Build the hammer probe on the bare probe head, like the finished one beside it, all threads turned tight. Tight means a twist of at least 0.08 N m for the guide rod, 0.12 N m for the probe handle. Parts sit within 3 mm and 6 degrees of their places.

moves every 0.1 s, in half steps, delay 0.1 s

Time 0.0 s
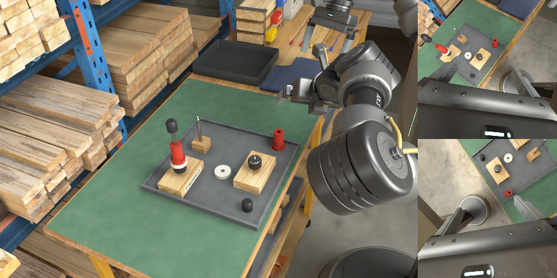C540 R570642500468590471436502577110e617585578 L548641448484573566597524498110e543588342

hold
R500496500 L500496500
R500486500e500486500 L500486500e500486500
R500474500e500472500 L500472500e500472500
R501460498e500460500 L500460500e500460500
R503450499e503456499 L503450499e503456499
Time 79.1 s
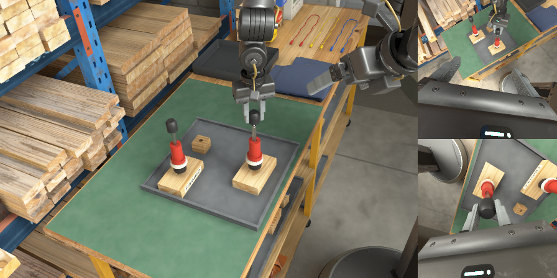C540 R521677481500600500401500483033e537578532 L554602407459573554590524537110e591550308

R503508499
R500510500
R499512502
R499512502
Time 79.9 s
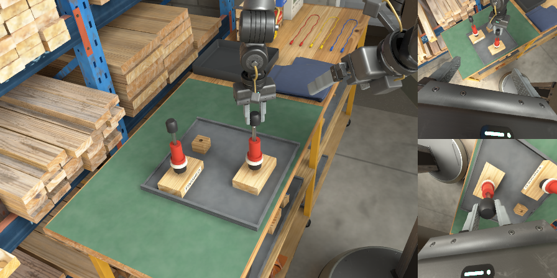C540 R522679481500600500401500483033e536579532 L554602407459573554590524537110e591550308

hold
hold
R500494500
R500490500
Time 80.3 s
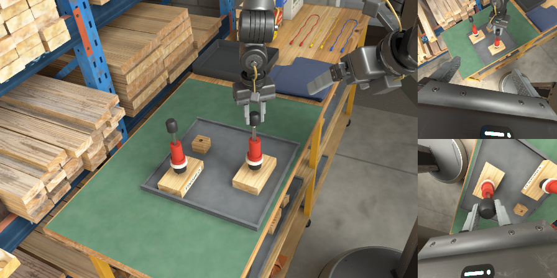C540 R522679481500600500401500483033e536579532 L554602407459573554590524537110e591550308

R500490500
hold
hold
hold
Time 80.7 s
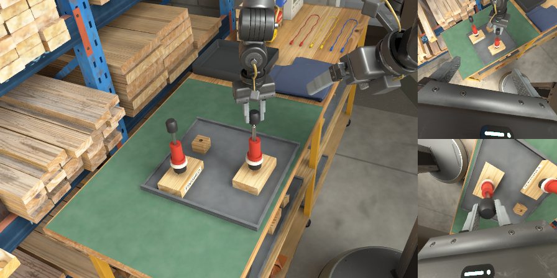C540 R522677481500600500401500483033e537578533 L554602407459573554590524537110e591550308

hold
R500502500
R500504500
R500506500
R500508500
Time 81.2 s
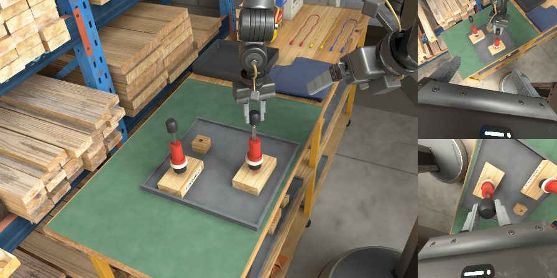C540 R522678481500600500401500483033e536578532 L554602407459573554590524537110e591550308

R500510500
R500510500
R500512500
R500500500
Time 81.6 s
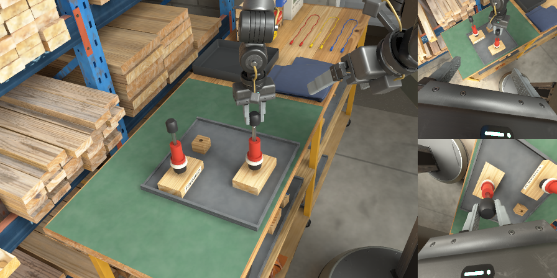C540 R522679481500600500401500483033e536579532 L554602407459573554590524537110e591550308

hold
R497500501
hold
hold
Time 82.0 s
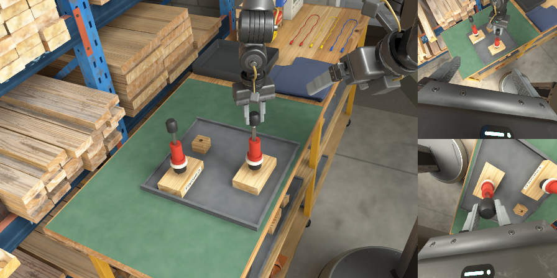C540 R521679481500600500401500483033e536579532 L553602407459573554590524537110e591550308

hold
hold
R500502500
R500504500
R500504500
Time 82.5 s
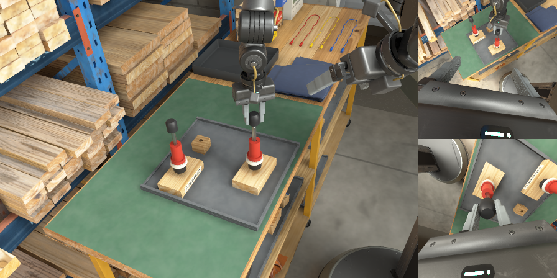C540 R521679481500600500401500483033e536579532 L554602407459573554590524537110e591550308

R500504500
hold
R500504500
R500504500
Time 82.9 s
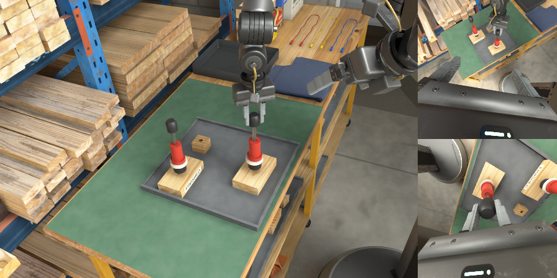C540 R521680481500600500401500483033e536580532 L554602407459573554590524537110e591550308

R501506498
R501504498
R501504498
R501504498
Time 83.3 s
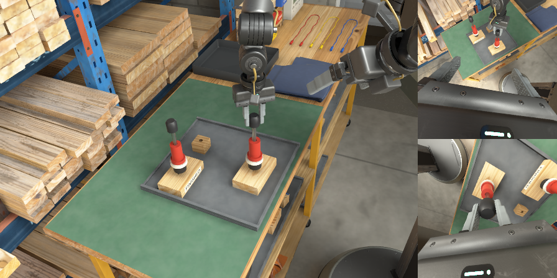C540 R521681481500600500401500483033e536580532 L554602407459573554590524537110e591550308

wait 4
R502504497
R499504497
R498504499
R500504500
